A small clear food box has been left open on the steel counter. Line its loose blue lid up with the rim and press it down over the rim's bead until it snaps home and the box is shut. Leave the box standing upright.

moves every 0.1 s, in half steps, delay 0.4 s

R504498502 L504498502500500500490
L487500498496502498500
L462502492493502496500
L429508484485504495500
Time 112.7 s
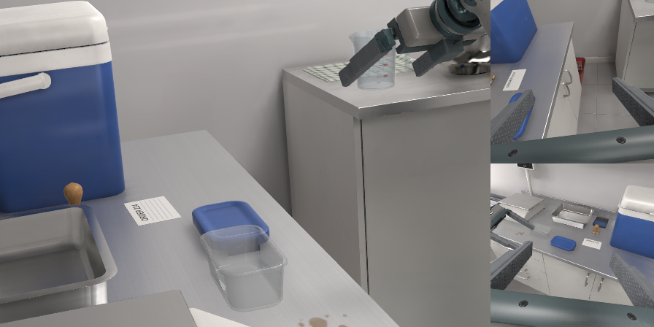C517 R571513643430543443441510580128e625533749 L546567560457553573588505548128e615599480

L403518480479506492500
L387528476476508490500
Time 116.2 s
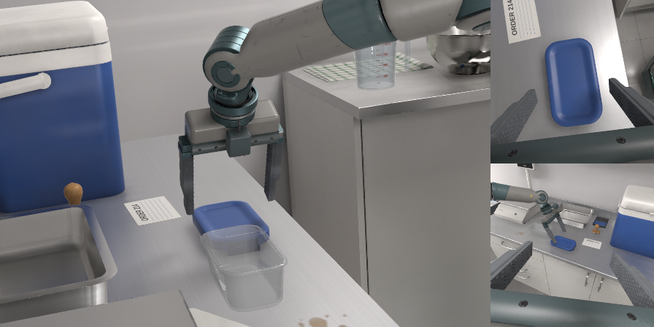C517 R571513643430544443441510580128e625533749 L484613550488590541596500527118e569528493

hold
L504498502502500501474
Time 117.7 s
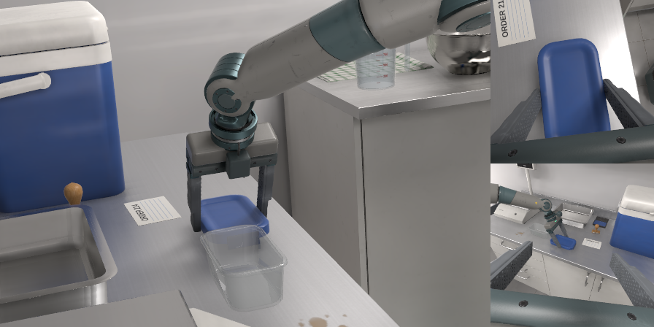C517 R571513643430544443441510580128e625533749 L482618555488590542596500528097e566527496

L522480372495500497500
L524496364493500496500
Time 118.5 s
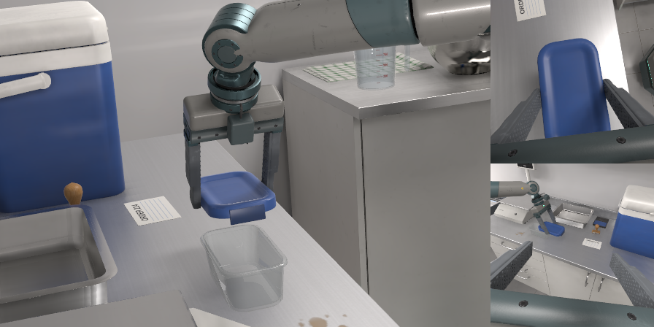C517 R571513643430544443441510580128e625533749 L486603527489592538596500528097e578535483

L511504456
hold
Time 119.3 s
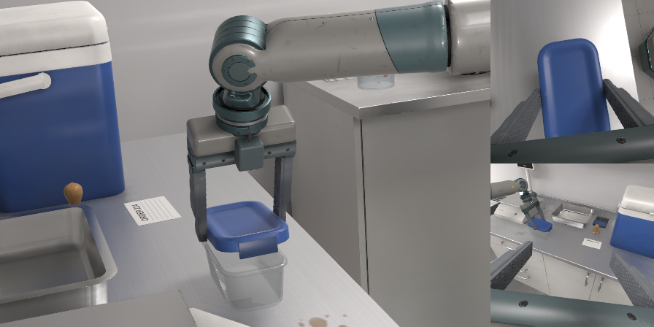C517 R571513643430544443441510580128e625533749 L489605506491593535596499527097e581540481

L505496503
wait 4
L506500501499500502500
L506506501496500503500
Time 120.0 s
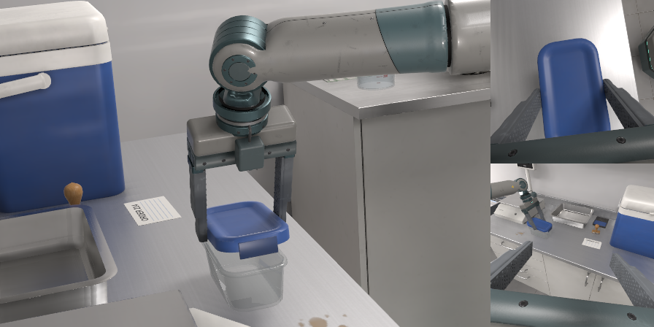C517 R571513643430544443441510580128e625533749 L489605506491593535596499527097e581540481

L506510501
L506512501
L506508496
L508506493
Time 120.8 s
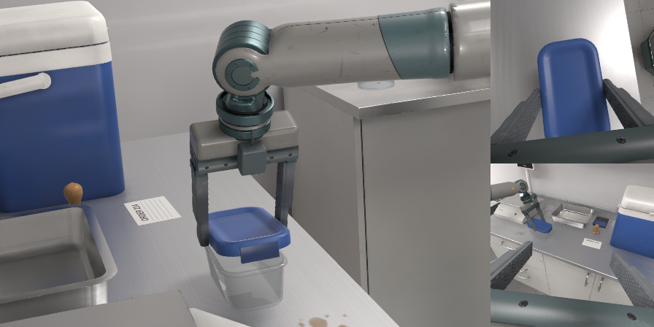C517 R571513643430544443441510580128e625533749 L490608506490594533596501527097e582542480

L504508500508502520500
L504506502504502518500
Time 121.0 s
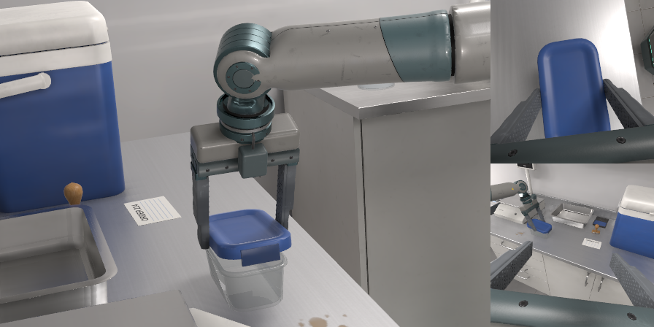C517 R571513643430544443441510580128e625533749 L490608505490594534596501527097e582543480

L502504501
L496500500
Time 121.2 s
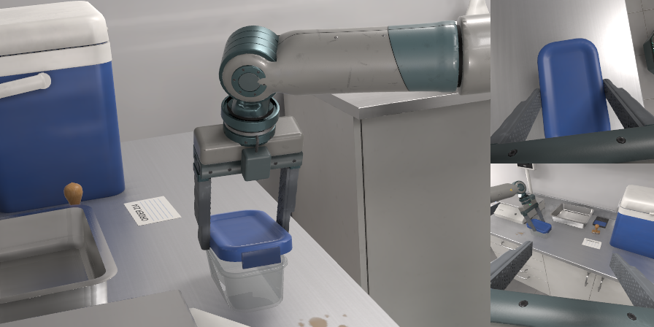C517 R571513643430544443441510580128e625533749 L490609504485592536596505527097e586553478

L494500499500500500500
L496502500502500492500
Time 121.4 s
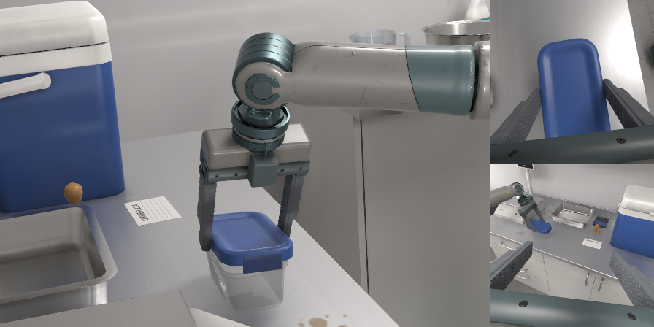C517 R571513643430544443441510580128e625533749 L490609504481591538596509527097e588556477

L498504499505500487500
L503506499506500480500
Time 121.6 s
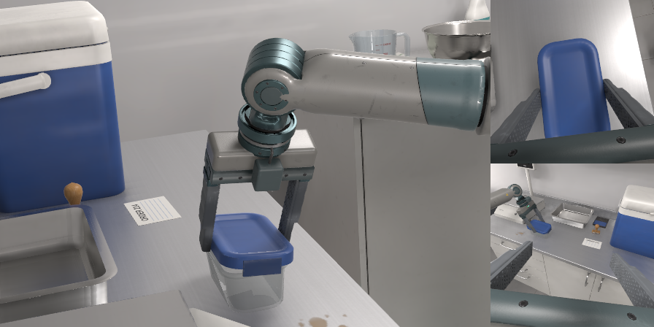C517 R571513643430544443441510580128e625533749 L490610504478590538596513527097e590561477

L503506499505498482500
L502504496
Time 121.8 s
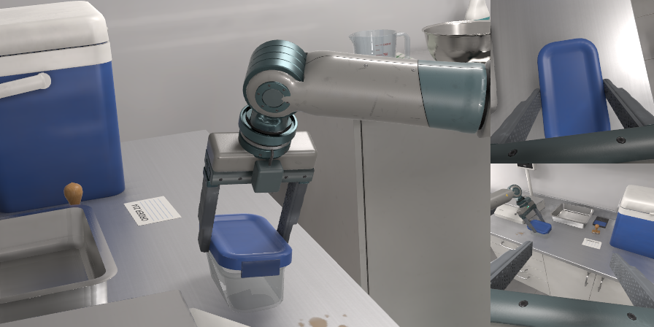C517 R571513643430544443441510580128e625533749 L489610504478590538596512526097e589558477

L504504497501498494500
L505504498
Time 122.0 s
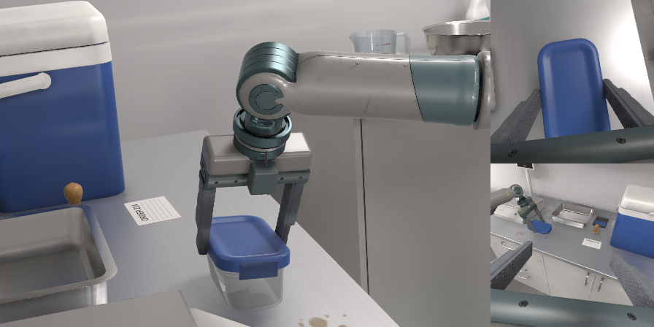C517 R571513643430544443441510580128e625533749 L489611504482590540596508526097e586552478

L507504499
hold
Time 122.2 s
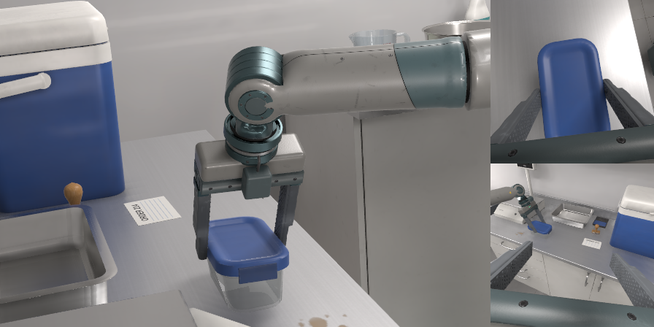C517 R571513643430544443441510580128e625533749 L489612504486590541596503526097e584547479

hold
hold
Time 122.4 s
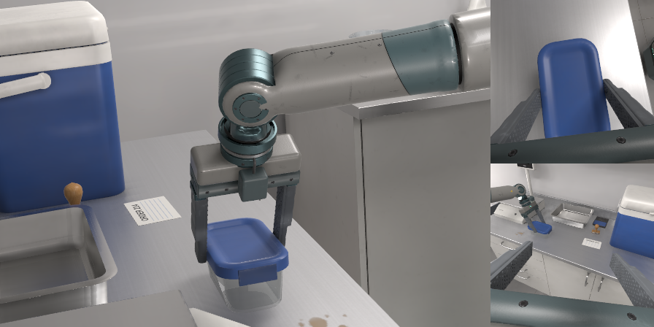C517 R571513643430544443441510580128e625533749 L488612504487590541596501527097e582542480

L504498500500500500517
hold
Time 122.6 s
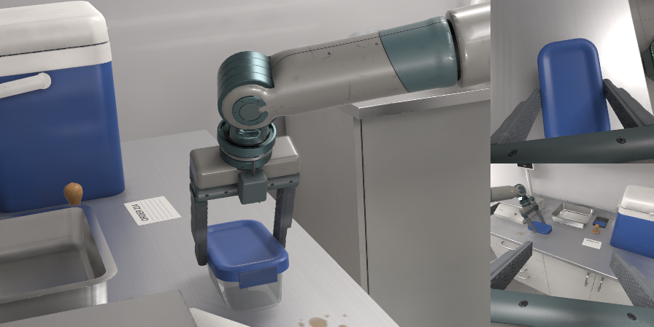C517 R571513643430544443441510580128e625533749 L488613504488590541596501527097e582541480

hold
hold
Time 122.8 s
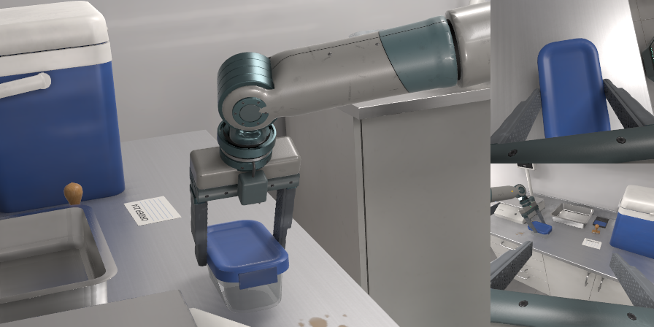C517 R571513643430544443441510580128e625533749 L488613504488590541596501527097e582541480

L505490503
L506466505
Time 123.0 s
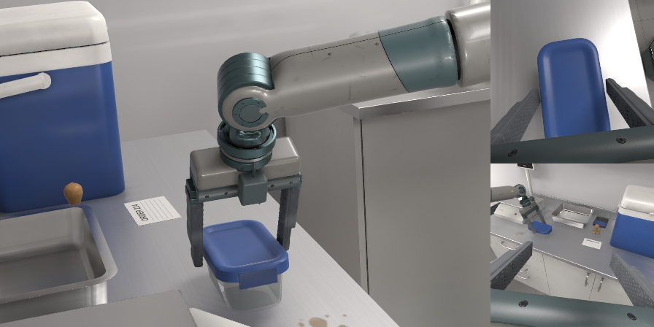C517 R571513643430544443441510580128e625533749 L488613504488590541596500527114e581541481

L504446509
L505444512
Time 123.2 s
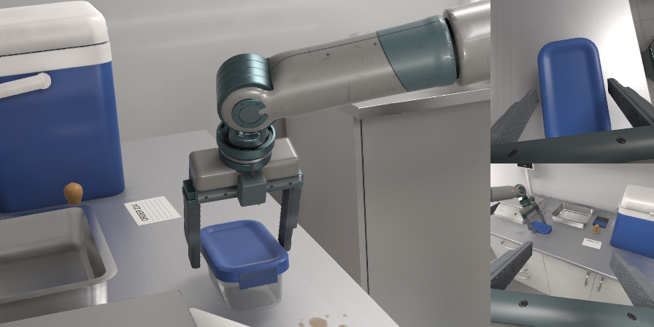C517 R571513643430544443441510580128e625533749 L488613504488590541596500527114e581541481

L505458512
L506474510
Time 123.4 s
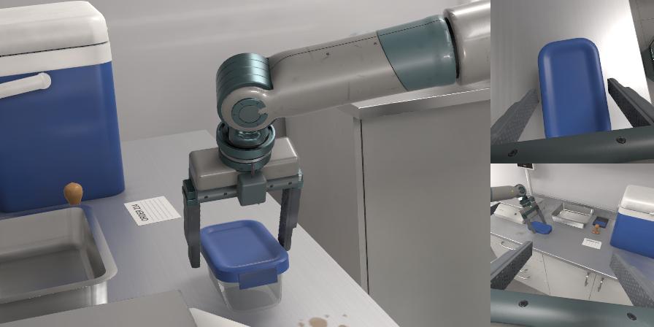C517 R571513643430544443441510580128e625533749 L488612504488590541596500527114e581541481

hold
hold
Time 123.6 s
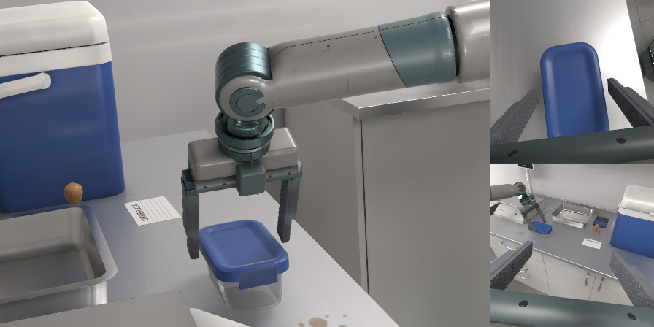C517 R571513643430544443441510580128e625533749 L488609504488590541596500527114e582541481

L505496503500500500460
L505496503499500502460
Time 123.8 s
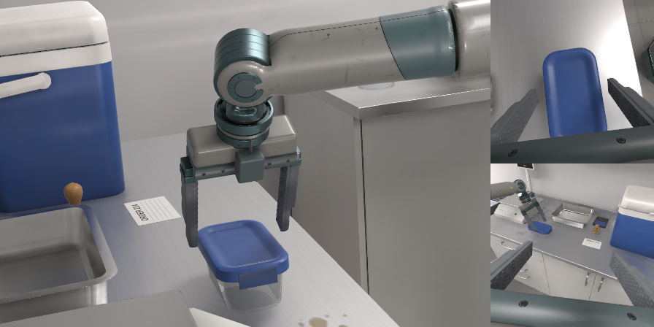C517 R571513643430544443441510580128e625533749 L488606505488590541596500527114e582540480

L506496501499500502460
L506496501500500500460
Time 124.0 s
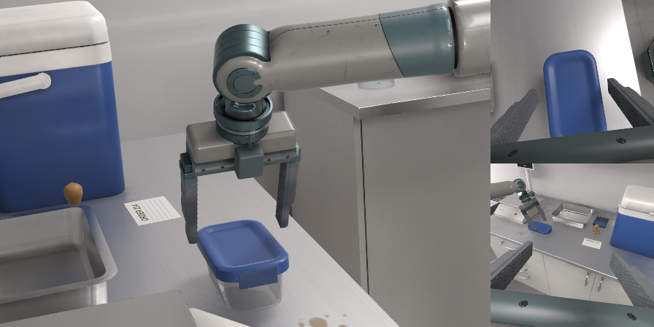C517 R571513643430544443441510580128e625533749 L488605506488590541596500527114e582540480

L506496501500500500460
hold
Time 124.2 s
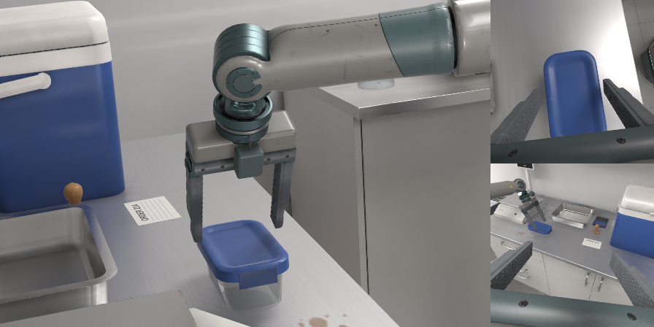C517 R571513643430544443441510580128e625533749 L488605506488590541596500527074e582540480

L506500501
L506510501
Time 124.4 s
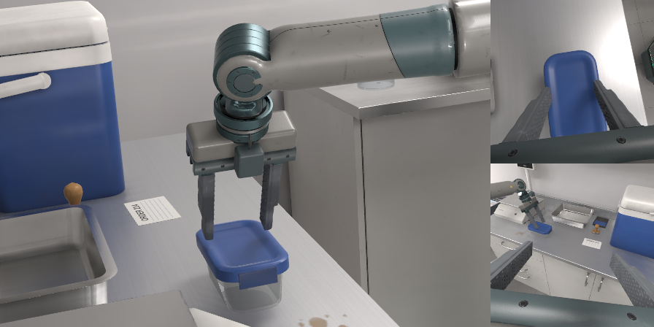C517 R571513643430544443441510580128e625533749 L488605506488590541596501527054e582540480

L504522500
L504528500
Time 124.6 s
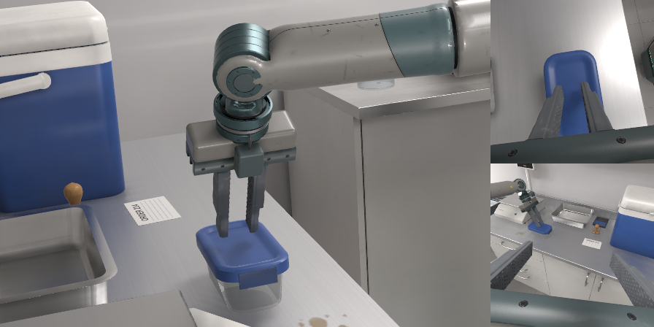C517 R571513643430544443441510580128e625533749 L488605506488590541596501527030e582540480

L504526500
L506524501
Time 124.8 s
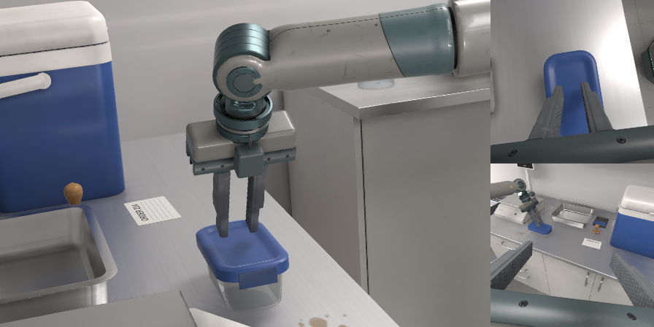C517 R571513643430544443441510580128e625533749 L488606506488590541596501527030e582540480

L506522501
L507528499
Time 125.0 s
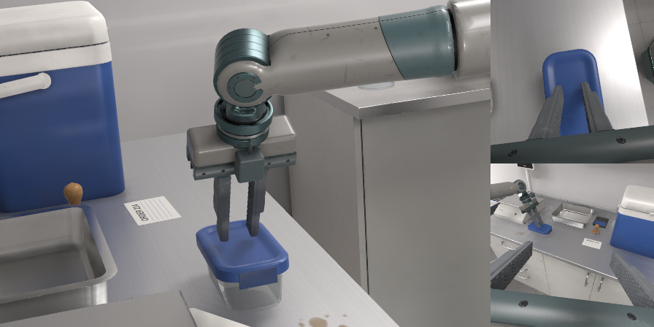C517 R571513643430544443441510580128e625533749 L488607506488590541596501527030e582540480

L507532499
hold
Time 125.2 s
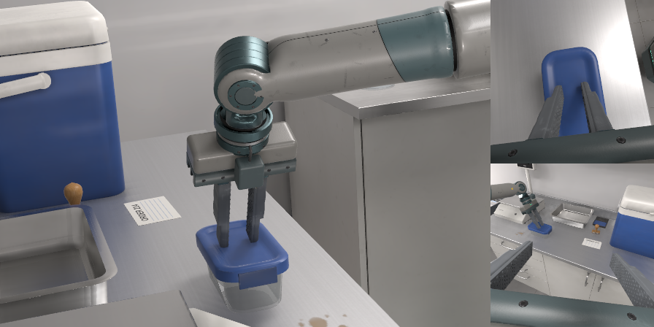C517 R571513643430544443441510580128e625533749 L488609506488590541596501527030e581539481

hold
hold
